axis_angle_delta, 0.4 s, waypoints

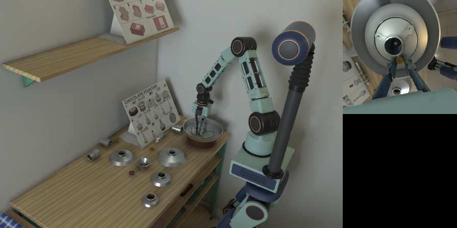R 421 -174 886, 0 0 -100, -100 -5 0, 24. Base. Camera -223 1291 1897, 43 -75 -50, -85 -53 6

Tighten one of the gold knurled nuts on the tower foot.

position: 0.0 0.1 0.1; rotation: 0.00 -0.02 -1.00 33.4; gripper: 1.2
base: 0.0 0.0 0.0
